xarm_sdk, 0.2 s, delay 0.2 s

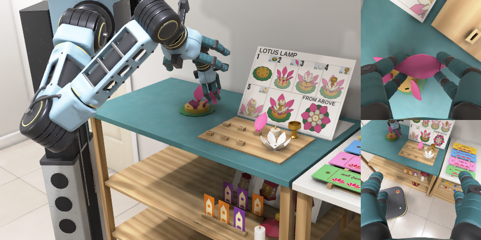R 345 -273 459, 24 78 -57, 96 -26 5, 112, tips 19 -66 131, 19 66 131, -19 66 131, -19 -66 131. L 344 465 117, 24 35 -91, -2 -93 -36, 46, tips 19 31 131, 19 -31 131, -19 -31 131, -19 31 131. Base. Camera 436 -1296 739, -12 91 -38, 99 11 -6
right.set_servo_cartesian([344.5, -273.1, 458.7, 175.0, -54.9, 78.7])
right.set_gripper_position(850)
right.move_thumb(18.6, -65.8, 131.2)
right.move_index(18.6, 65.7, 131.2)
right.move_middle(-18.6, 65.7, 131.2)
right.move_ring(-18.6, -65.7, 131.2)
left.set_servo_cartesian([344.1, 464.8, 117.5, -158.2, -12.6, -6.1])
left.set_gripper_position(352)
left.move_thumb(18.8, 31.2, 130.8)
left.move_index(18.6, -31.2, 130.8)
left.move_middle(-18.6, -30.9, 130.6)
left.move_ring(-18.6, 30.8, 131.1)
base.move(0.0, 0.0, 0.0)

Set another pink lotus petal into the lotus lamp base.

right.set_servo_cartesian([342.3, -273.0, 459.4, 174.9, -54.9, 78.8])
left.set_servo_cartesian([261.0, 549.6, 121.6, -159.3, -2.0, 27.3])
left.set_gripper_position(238)
left.move_thumb(18.6, 28.8, 130.4)
left.move_index(18.6, -27.1, 130.2)
left.move_middle(-18.6, -27.4, 130.0)
left.move_ring(-18.6, 26.7, 129.8)
